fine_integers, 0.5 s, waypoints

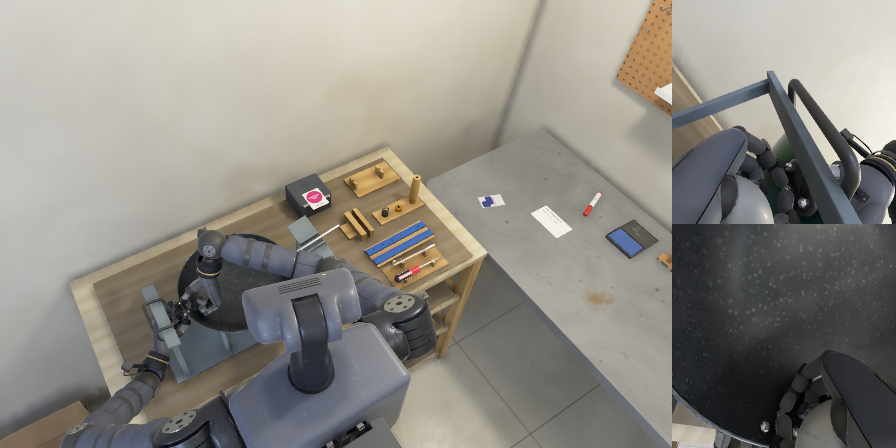R 529 110 168, -1 85 -53, -33 -50 -80, 0, tips 17 36 106, 19 54 108, 7 44 70, -10 40 62, -21 40 56. L 534 110 165, 0 -93 37, -100 1 0, 0, tips 18 -37 107, 19 -55 108, 7 -44 68, -10 -41 60, -22 -41 55. Base. Camera -295 183 1478, 52 -34 -78, -52 -85 2
52907,10992,16762,-21023,3500,2120,0,1706,3578,10563,1904,5443,10777,672,4405,6958,-964,4013,6167,-2092,3954,5599,53372,10990,16468,9242,-9239,13565,0,1838,-3653,10662,1918,-5494,10767,668,-4375,6806,-1027,-4077,6045,-2164,-4053,5462,0,0,0

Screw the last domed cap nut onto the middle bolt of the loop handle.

52789,11135,16909,-20150,7088,4519,0,1805,3978,10378,1982,4977,10481,675,4407,6526,-1010,4171,5838,-2140,4103,5256,53340,10984,16558,9193,-9200,13688,0,1862,-3955,10577,1884,-5291,10675,666,-4376,6818,-999,-4053,6056,-2123,-4048,5456,-3,0,11
